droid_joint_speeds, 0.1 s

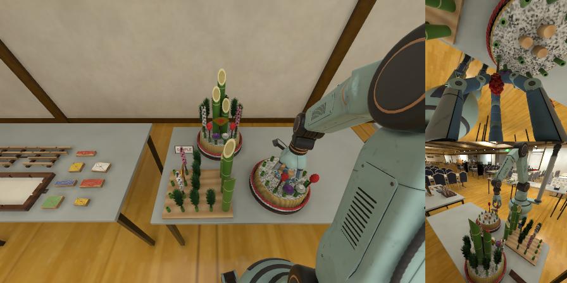R joints 22 16 122 2 43 75, 337 -145 242, -11 3 -99, -16 -99 -1, 22, tips 0 -19 146, 17 9 146, -17 9 146. Torso joints 305. Base. Camera 49 197 817, 67 -11 -73, -16 -99 0

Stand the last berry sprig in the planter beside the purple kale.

[-0.01, 0.07, 0.01, 0.00, -0.08, 0.00, 0.95, 0.000, 0.000, 0.000, 0.000, 0.000, 0.000, 0.000, 0.000, 0.000, 0.000, 0.000, 0.000, 0.00]
